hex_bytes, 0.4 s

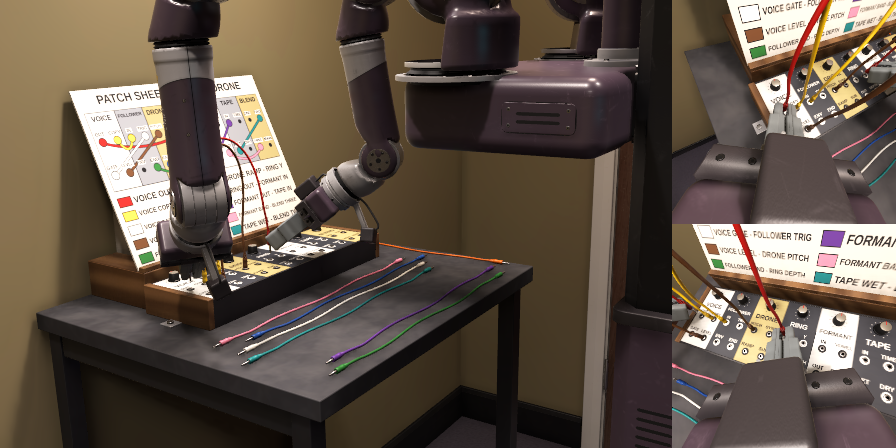R -107 328 1254, -78 61 16, 20 0 98, 6. L -224 327 1098, -24 62 75, 95 -2 32, 6. Base. Camera 409, -1 24 97, 100 3 0

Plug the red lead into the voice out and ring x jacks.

7A57FB85B800800800FFF7807F685C8197FC824FFF800800800
